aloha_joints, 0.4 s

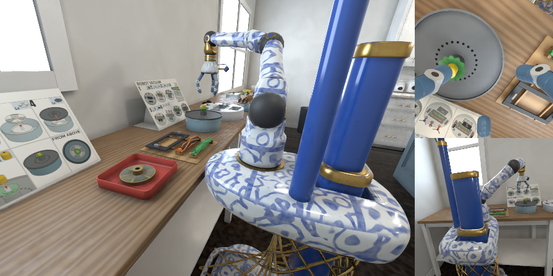R joints -92 -52 -97 75 -51 93 -104, 408 -372 235, 0 1 -100, 0 100 1, 80, tips 0 -48 146, 42 24 147, -42 24 147. Torso joints 540. Base. Camera 12 592 360, 35 -86 -36, -92 -39 4
[-1.600, -0.902, -1.701, 1.316, -0.888, 1.630, -1.823, 0.57, 0.000, -0.048, 0.146, 0.042, 0.024, 0.147, -0.042, 0.024, 0.147, 0.540, 0.000, 0.000, 0.000]

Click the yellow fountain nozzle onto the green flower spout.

done
